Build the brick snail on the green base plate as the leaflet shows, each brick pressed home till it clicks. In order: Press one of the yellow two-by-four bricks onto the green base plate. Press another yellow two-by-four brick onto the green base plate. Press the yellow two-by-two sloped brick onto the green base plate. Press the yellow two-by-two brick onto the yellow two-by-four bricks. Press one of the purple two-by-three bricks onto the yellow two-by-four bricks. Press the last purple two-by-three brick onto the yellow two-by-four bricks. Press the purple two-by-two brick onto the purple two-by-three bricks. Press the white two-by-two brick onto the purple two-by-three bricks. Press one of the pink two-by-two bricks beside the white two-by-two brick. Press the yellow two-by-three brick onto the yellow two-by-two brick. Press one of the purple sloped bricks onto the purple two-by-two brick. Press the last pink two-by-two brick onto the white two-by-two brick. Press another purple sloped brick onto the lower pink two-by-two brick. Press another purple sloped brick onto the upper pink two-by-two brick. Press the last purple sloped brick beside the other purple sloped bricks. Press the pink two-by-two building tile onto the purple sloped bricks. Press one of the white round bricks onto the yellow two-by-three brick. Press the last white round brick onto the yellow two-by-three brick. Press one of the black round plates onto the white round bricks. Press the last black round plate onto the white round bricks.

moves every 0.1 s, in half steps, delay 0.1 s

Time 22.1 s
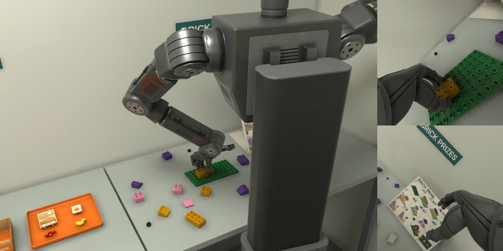C528 R614605569491599507436489576058t513504604i520575606m505575605r491534556l482532550e672535493 L508699536501600500547500412031t513485604i520441605m505441605r492465547l482465543e458610510

R416576419511408518500t500502500i500499500m500498500r501500500 L414444474497500497500t500511500i500487500m500486501l501502503e411442461
R411574419509408519500t500506500i500498500m500497500r500500499 L391456461496508499500t500509500i500488500r500502504l500502504e392446422
R411572419507408519500t500498500i500501500m500501500r500500501 L384468449498516501500t500504500r500501505l500501502e388458385
R411570419505406518500 L392482436503528505500l500500501e403468369
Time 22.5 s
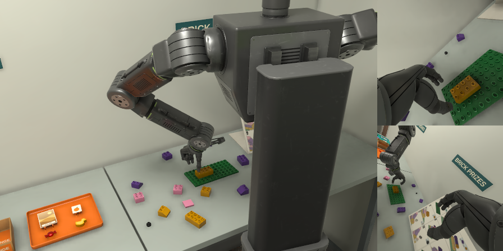C528 R602616558479597506411478541052t513508605i520573606m505573605r492534555l482532550e676550496 L497691533502600498546498411051t513494604i520430605m505429605r492466550l482467546e447603505

R413570420504406516500m500501500 L407492426506538508500l500500501e422470368
R413570420501406511500 L425500423510544509500e441470382
R411570421501406504500 L439506423512546510500r500500501l500500501e457474391
R408570423502406499500 L450510422510546507500l501500501
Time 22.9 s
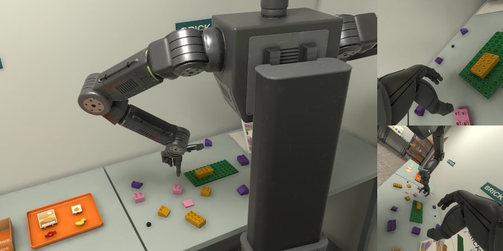C528 R587628544469595494406469490054t513506605i520573606m505573605r492534556l482532550e675564510 L481689522498600501529501404055t513494604i520427605m505427605r492467554l482467547e432597484

R404568421508410494500 L457510420509546505500l501500503
R403568419511426491500r500500499 L465508414506546502500l500500501e477468416
R404566417516444488500 L472506412504546501500l500500502e481466425
R404566415519466485500 L484502408499546498500e485464433
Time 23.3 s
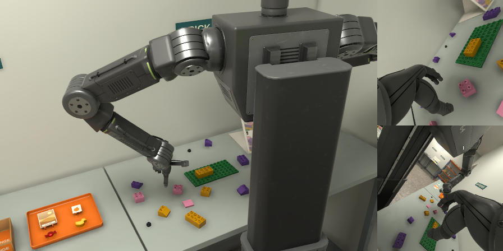C528 R572640531477596482422471444054t513506605i520573606m505573605r492534556l482532550e664581530 L474690510495600507502507400055t513494604i520427605m505427605r492467555l482467549e427593470

R404566415524482482500 L493500404495546496500e489464440
R404566415524492482500 L501502404489544495500
R402566415526498483500 L504508409487538496500
R402564416524500484500 L507518427489530497500
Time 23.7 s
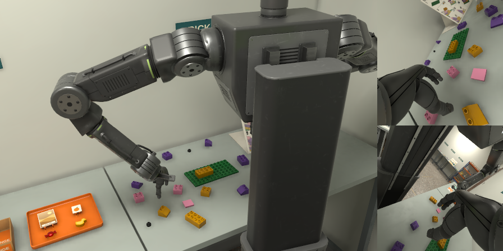C528 R556652518490599491430486429054t513506605i520573606m505573605r492534555l482532550e647595542 L472691494499600506476505403055t513494604i520427605m505427605r492467555l482467550e425587459

R402566416524502484500 L507528448492520498500
R404566417 L505524470
R404568417510502495500
R405568420
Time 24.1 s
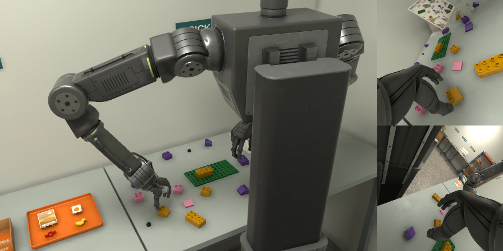C528 R540663504499600503430501428054t513506605i520573606m505573605r492534555l482532550e625611545 L473694484501600501463501407055t513494604i520427605m505427605r492467555l482467550e426587457

R408568418499500502500
R407568420498502501500
R407568420496502501500
R406570422494502500500
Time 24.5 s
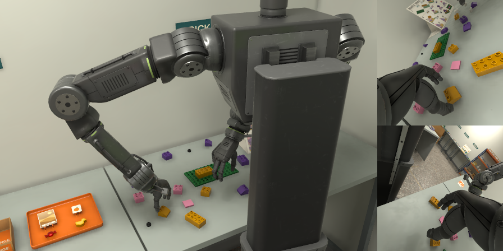C528 R524674491500600504430503429054t513506605i520573606m505573605r492534555l482532550e606624537 L473695484501600500463501407055t513494604i520427605m505427605r492467555l482467550e426587457

R408570423
R414566431496502501500
R423560442e424526425
R442554458e449524426
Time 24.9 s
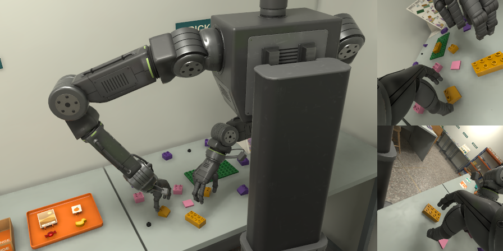C528 R508686478500600501430501429054t513506605i520573606m505573605r492534555l482532550e590630526 L473695484501600500463501407055t513494604i520427605m505427605r492467555l482467550e426587457

R461548470e468522432
R482534484e487516452
hold
hold
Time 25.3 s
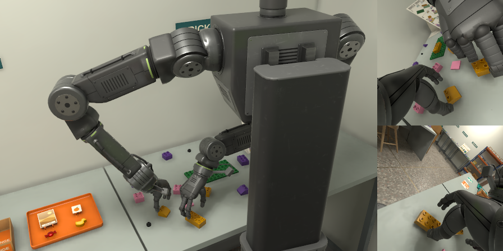C528 R500694472500600501429501429054t513506605i520573606m505573605r492534555l482532550e582634514 L473695484501600500463501407055t513494604i520427605m505427605r492467555l482467550e426587457

hold
hold
hold
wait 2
R503500497498500499500 L504498499
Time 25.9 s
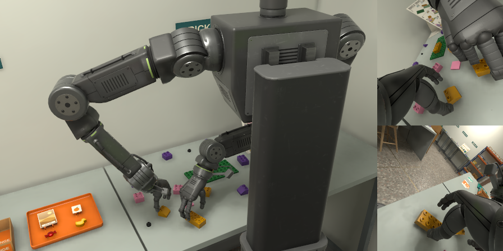C528 R500694472500600501429500429054t513506605i520573606m505573605r492534555l482532550e583634514 L473695484501600500463501407055t513494604i520427605m505427605r492467555l482467550e426587457

hold
hold
R502498499
L502500499
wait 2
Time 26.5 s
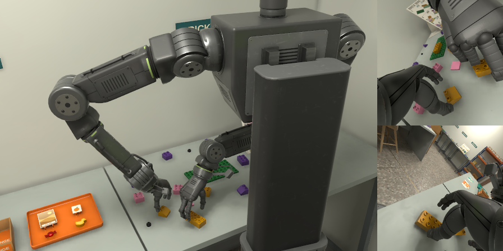C528 R500694471500600500429500429054t513506605i520573606m505573605r492534555l482532550e583634514 L473695484501600500463501407055t513494604i520427605m505427605r492467555l482467550e426587457

R503510503502498501500t500505500i500496500m500495500
R502522507502496501500e497504489
R502530509m500495500e497506482
R501532504499496502500t500504500i500496500m500495500e496506478
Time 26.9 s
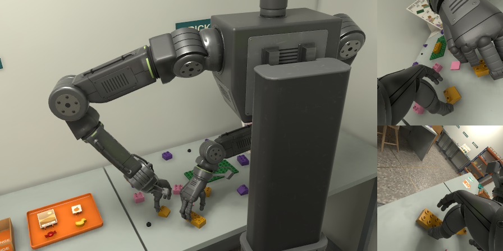C528 R500697473500600500430500428046t513510605i520570606m505569605r492534555l482532550e582635513 L473695484501600500463501407055t513494604i520427605m505427605r492467555l482467550e426588457

R502528501t500504500i500496500m500495500e493502488
R502522499t500504500i500495500m500495500e490498497
Rt500504500i500495500m500495500
R502506501t500504500i500494500m500495500
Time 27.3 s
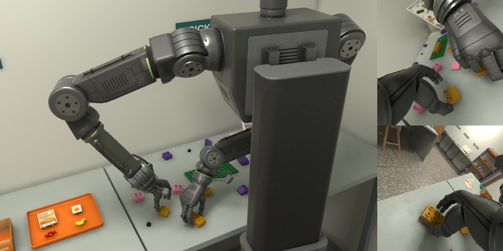C528 R500701473500600500431500428036t513514605i520564606m505563605r492534555l482532550e582635512 L473695484501600500463501407055t513494604i520427605m505427605r492467555l482467550e426587457

Rt500504500i500494500m500495500
Rt500504500i500494500m500495500
Rt500504500i500494500m500497500
Rt500501500i500498500m500499500
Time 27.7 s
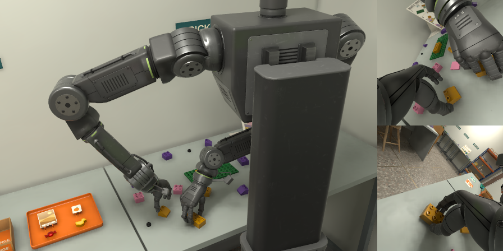C528 R500702473499600500431500428029t513517605i520558606m505558606r492534555l482532550e582635512 L473695484501600500463501407055t513494604i520427605m505427605r492467555l482467550e426587457

Rt501513497i499494498m500494498r500500499
R502496501t502524492i499489496m500489495r500500498l501500498
R505476510500506500500t503532488i498484494m499485493r500500497
R510454522500516500500i498484495
R518430543500540500500i498484495m499485494r500500498l501500498
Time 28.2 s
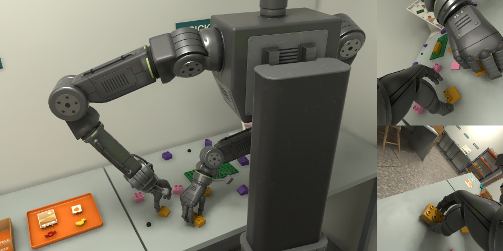C528 R500700474500600500430500429025t513519604i520557605m505557605r492534553l482532548e583635513 L473695484501600500463501407055t513494604i520427605m505427605r492467555l482467550e426587457

R527418564500564500500r500500498
R536422588500582500500r500500498l500500498
R541434606500590500500
R546456618502592501500i498483495r500500498l500500498
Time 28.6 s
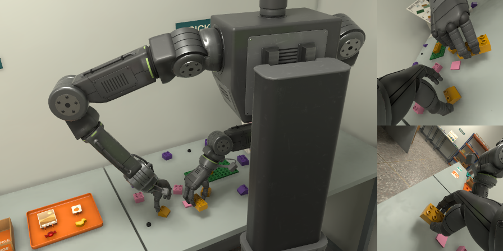C528 R503689482500600500413500451025t513519604i520557605m504557605r492534551l483533546e594636514 L473695484501600500463501407055t513494604i520427605m505427605r492467555l482467550e426587457

R546474624502592501500
R547492629502592501500
R549502629500592500500r500501498l500501499
R551512630500592500500
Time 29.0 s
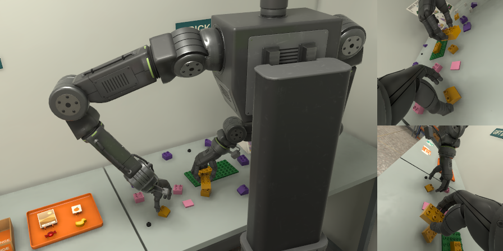C528 R511683505500600500400500507025t513519604i519557606m504557605r492533549l482533544e610638506 L473695484501600500463501407055t513494604i520427605m505427605r492467555l482467550e426587457

R550516628502592501500
R550522628502592499500
R549526623502592499500
R545530614502586499500
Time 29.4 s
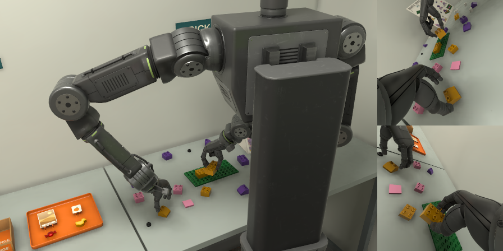C528 R517685524499600500413499550025t513519604i519557606m504557605r492534548l482534544e612639500 L473695484501600500463501407055t513494604i520427605m505427605r492467555l482467550e426587457

R540534597502576501500
R532538574502560501500e466506481
R524536553500546500500t501530488r499501499l500501499
R514528529501528498500
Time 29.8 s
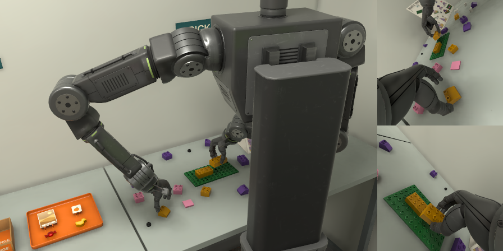C528 R524690541499600500443500582025t513519604i519557606m504557605r492534548l482534544e608640494 L473695484501600500463501407055t513494604i520427605m505427605r492467555l482467550e426587457

hold
hold
hold
hold
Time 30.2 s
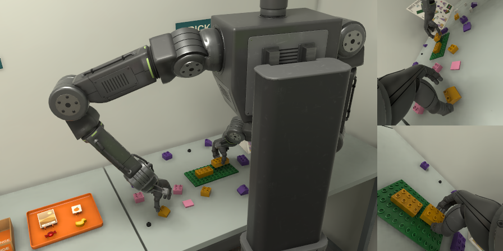C528 R525694545500600500454500589025t512519604i519557606m504557605r491535547l482535543e605640493 L473695484501600500463501407055t513494604i520427605m505427605r492467555l482467550e426587457

R497508495501502502500
R494516492501506502500
R494522492
R495522494
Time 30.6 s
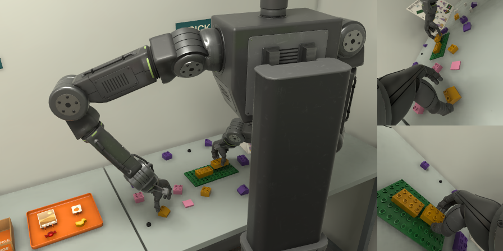C528 R524695544499600501455499590025t511519604i519557606m504557605r491535547l482535543e604641493 L473695484501600500463501407055t513494604i520427605m505427605r492467555l482467550e426587457

R497516497t504530489r500501500l500501500
R497512497
R498508499
R498506499
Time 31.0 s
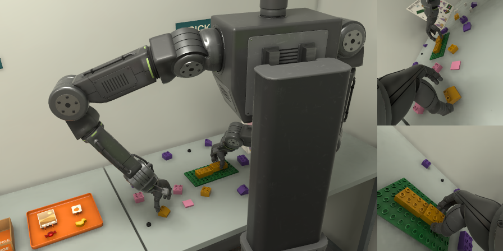C528 R523698544499600501456499590025t512519604i519557606m504557605r491536547l481535543e602641492 L473695484501600500463501407055t513494604i520427605m505427605r492467555l482467550e426587457

R498504501
R499502504
R500500500
R503500497
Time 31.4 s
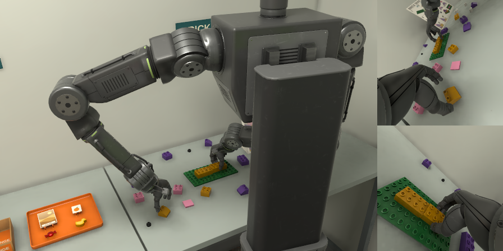C528 R523699544499600501456499590025t512519604i519557606m504557605r491536547l481535543e602641492 L473695484501600500463501407055t513494604i520427605m505427605r492467555l482467550e426587457

R504500493
R504500493
R503500497
R499502502
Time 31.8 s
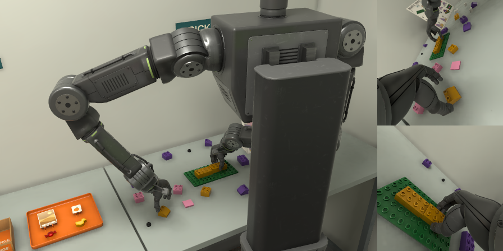C528 R523699544499600501456499590025t512519604i519557606m504557605r491536547l481535543e602641492 L473695484501600500463501407055t513494604i520427605m505427605r492467555l482467550e426587457

R501516502
R504526499
R505528497
R507526498498500499500
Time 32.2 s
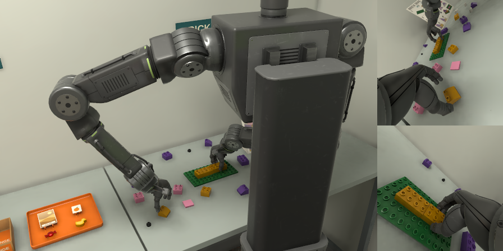C528 R523700544499600501456498590025t512519604i519557605m504557605r491536547l481535543e601641492 L473695483501600501463501407055t513494604i520427605m505427605r492467555l482467550e426587457

R505520497
hold
hold
R507512498t502516496i499492498m500492498 L501508502t500494500i500505500m500505500
R507506498t501500500i500499500m500499500 L501518504499502502500
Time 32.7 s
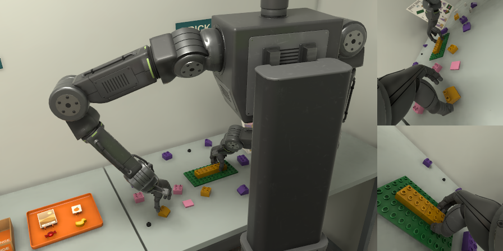C528 R523701544498600501456499590025t512519604i519557605m504557605r491536547l481535543e601641492 L473695483501600501463501407053t513493604i520428605m505428605r492467555l482467550e426588457

R505504497t500499500i500501500m500501500 L501526504i500505500m500505500
R505498497t500498500i500501500m500501500 L501528504t499495500i500505500m500505500
R504474501500498500500t500499500i500502500m500502500 L502524501i500505500m500505500
R502450507500492500500t500498500i500503500m500502500 L502518501t500496500i500505500m500505500
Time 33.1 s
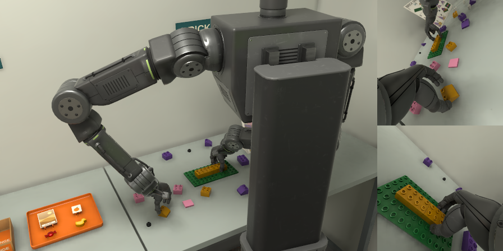C528 R523701544499600500456499590030t512516604i519559606m504559605r491536547l481535543e602641492 L473699484500600500462500407041t513488604i520434605m505434605r492467555l482467550e427590459

R497434516500468500500t500493500i500508500m500508500r500500501l501498502e532494547 L502510499t500496500i500505500m500505500
R494432525500442500500t500489500i500513500m500513500r500498505l500499502e546488585 Lt500496500i500505500m500505500
R492436533500420500500t500491500m501511500r500499504l501498505e555478617 Lt500496500i500505500m500505500
R490438539500412500500l500499503e550466632 Lt500496500i500505500m500505500
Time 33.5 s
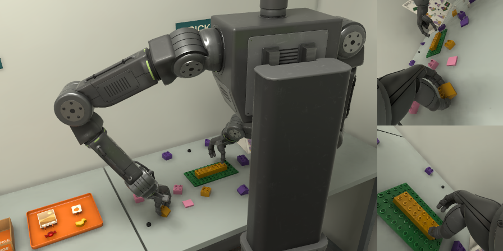C528 R522690547499600500435499576051t512507604i519571606m505571605r491534551l482534545e608639502 L473701484500600500462500407030t513483605i520441605m505441606r492467555l482467550e427593460

R490440541500408500500t501499500r500498503l500500501e542452640 Lt501500500i500501500m500501500
R490440541500408500500r500498503l500500501 Lt501488498i499505499m500505498l500500499
R490440541500408500500 Lt502476493i499510497m500510496r500500498l500500498
R490438541500408500500 L502496499t503468488i498515495m499514494l501500498
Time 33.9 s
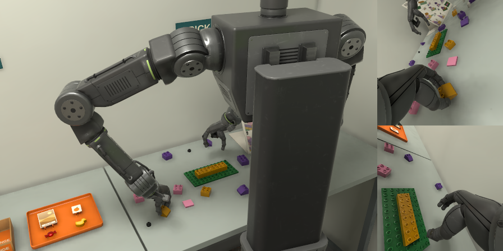C528 R520681553500600501408500539054t513506604i519572606m505572605r491533554l482533547e613634519 L473701484500600500462500407028t513482605i520442605m505442605r492467555l482467550e427593460

R492438541500408500500r500501501l500500501 L511476505500498500500t503470489m499514494r500500497l501500498
R492440541499410502500l500500501 L521454515500494500500t503470489i498517495m499516494l501500498
R492452539499418502500r500501501l500500501 L545436532504488501500r500500498l500500498
R492464535499432502500l501500501 L567430549508482502500r500500498l500500498e498496514
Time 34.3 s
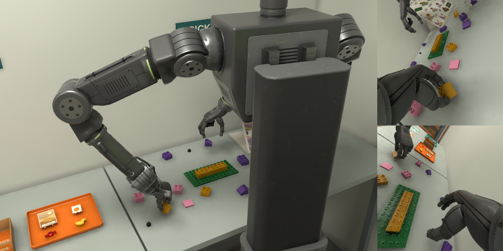C528 R518672560500600501401500489054t513506604i519572606m505572605r491533555l481533549e612622539 L474697486500600500464500407026t513481604i520442605m505442605r492467552l483467547e427591459

R493478523499454502500 L587440566510474503500e510528536
L596454577511468503500t503469488r500500498l500500498e521556554
Rl500500501 L601470587510462503500e538580568
L602480591510460503500e552592576
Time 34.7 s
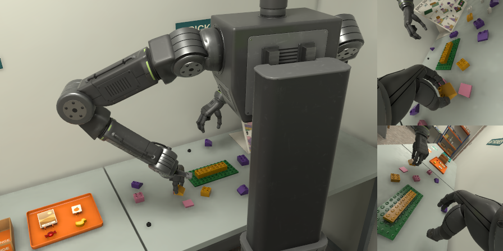C528 R517668564499600501407499464054t513506604i519572606m505572605r491534555l482533549e606616546 L490687499498600506481506402026t513481604i520443605m505443605r492467549l482467545e429597466

L604488594506458500500r500499499l500499499e567596583
L603492595502456499500e581600572
L602494597499454498500e591602550
L602496599497454497500t502469488r499499499l500499499e605608519
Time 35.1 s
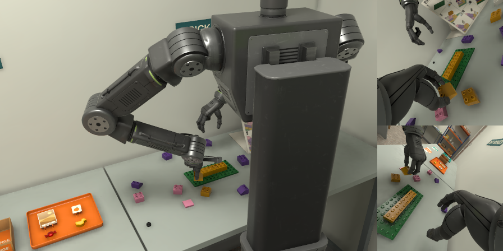C528 R517668564499600501407499464054t513506604i519572606m505572605r491534555l482533550e606616546 L504686513496600508502508400026t513481604i520443605m505443605r492466549l482466544e437609476

L601498601495456494500e632622464
L597502602493458494500e665628422
L589506602493460494500e692616417
L579512599493462496500m500516493r500499499e700586447
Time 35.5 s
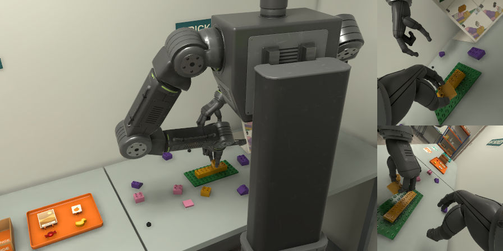C528 R517668564499600500407499464054t513506604i519572606m505572605r491534555l482533550e606616546 L521686531498600503526504404026t512481604i520443605m505442606r491465548l482465543e458628474

L569520591495468496500e680554485
L556528584496476499500e644528516
L537538563500484500500
L523540542
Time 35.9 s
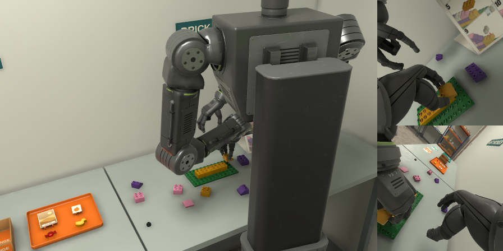C528 R517668564499600501407499464054t513506604i519572606m505572605r491534555l482533550e606616546 L533689546500600499543499410026t512481604i520443605m506442606r491465547l482465543e488640469

L511530520504496501500
hold
L500504500t505469488r500499500
hold
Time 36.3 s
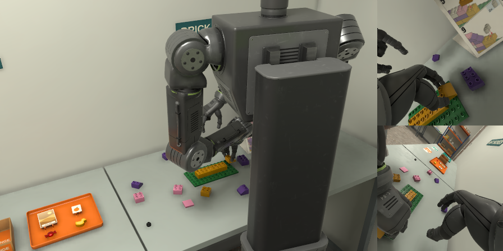C528 R517668564499600501407499464054t513506604i519572606m505572605r491534555l482533550e606616546 L535694550500600499546500411026t512481604i520443605m506442605r492464547l482465543e495640473

hold
hold
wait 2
R499500498501500498500 L498500499
hold
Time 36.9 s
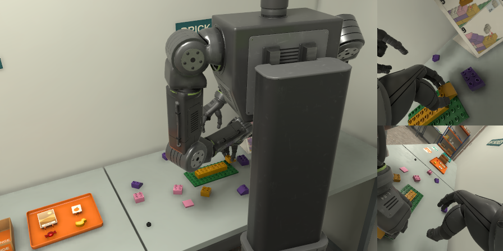C528 R517668564499600501407499464054t513506604i519572606m505572605r491534555l482533550e606616546 L535694550499600500546500411026t513481604i520443605m506443605r492464547l482465543e495640473

hold
hold
L499498498
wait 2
L497504491
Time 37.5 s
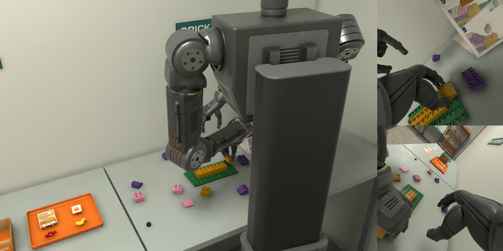C528 R517669564500600501407500464054t513506604i519572606m505572605r491534555l482533550e606616546 L534694550499600500546500411026t513481604i520443605m506443605r492464547l482465543e495640473

L494508486
L494508484
L495508488
L498510493
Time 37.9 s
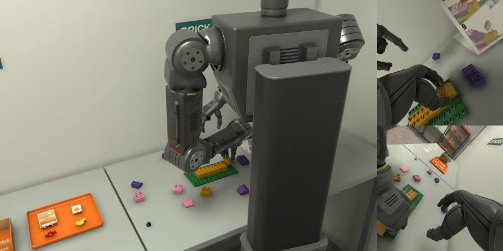C528 R517669564500600501407500464054t513506604i519572606m505572605r491534555l482533550e606616546 L533695548499600500546500411026t513481604i520443605m506443605r492464547l482465543e494640471

L497516495
L497516497
L495512496
L494508498
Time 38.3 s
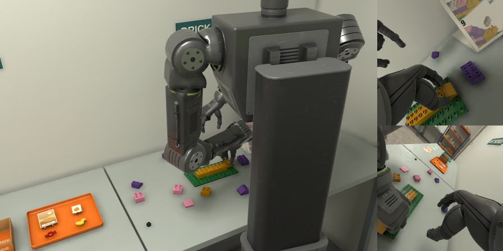C528 R517669564500600501407500464054t513506604i519572606m505572605r491534555l482533550e606616546 L533698548499600500546500411026t513481604i520443605m506443605r492464547l482465543e494640471

L496506499
L499504498
L501502496
L501500498
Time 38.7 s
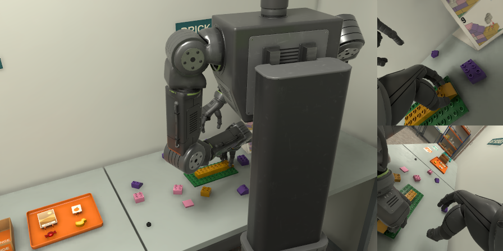C528 R517669564500600501407500464054t513506604i519572606m505572605r491534555l482533550e606616546 L532699548499600500546500411026t513481604i520443605m506443605r492464547l482465543e494640471

L498500499
L497500503
hold
L498500499t505469488
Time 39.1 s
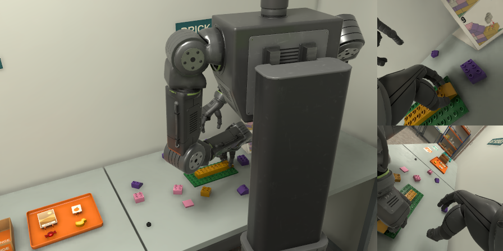C528 R517669564500600501407500464054t513506604i519572606m505572605r491534555l482533550e606616546 L532699548499600500546500411026t513481604i520443605m506443605r492464547l482465543e494640471

L502502494
L502510492
L502518494
L500520494
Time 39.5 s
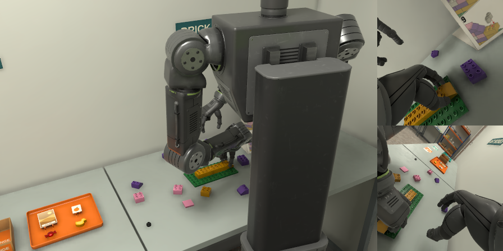C528 R517669564500600501407500464054t513506604i519572606m505572605r491534555l482533550e606616546 L532699548499600500546500411026t513481604i520443605m506443605r492464547l482465543e494640471

R501498498
hold
hold
L501508496t502484496i499508498m499508498
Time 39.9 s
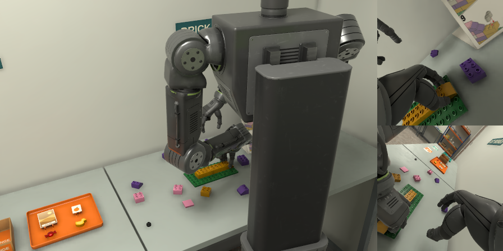C528 R517668564500600501407500464054t513506604i519572606m505572605r491534555l482533550e605616546 L532700548500600501546501411025t513481604i520443605m506443605r492464547l482465543e494640471

L501506496t500501500i500501500m500501500
L501504496i500499500m500499500
L497498495t500501500i500499500m500499500
L488476490500502500500t500501500i500498500m500498500
L472456483500504500500t500502500i500497500m500498500
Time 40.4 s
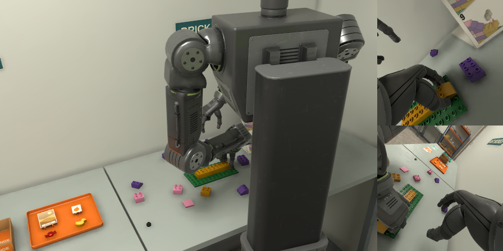C528 R517669564500600501407500464054t513506604i519572606m505572605r491534555l482533550e606616546 L532701548499600500546500411030t513483605i521441606m506441605r492464547l482465543e494640471

L441450468499514498500t500507500i500492500m500492500r500502502l500500501
L413458455497526497500t500511500i499488500m500487500r500502503l501502503e404484438
L395468454498538501500m499489500r500502505l500502505
L391474459498544506500r500501504l500501502
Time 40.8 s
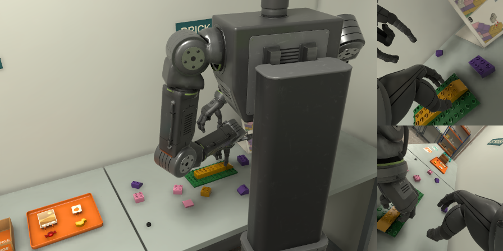C528 R517668564500600501407500464054t513506604i519572606m505572605r491534555l482533550e606616546 L525694544500600499540499408043t513489605i521433606m506433606r492466549l482466544e485639465

L395476475503546511500l500500501
L403478490506546514500r500500502l501500501
L406476507509546513500l501501502
R502500494 L408476521509548511500r500500502
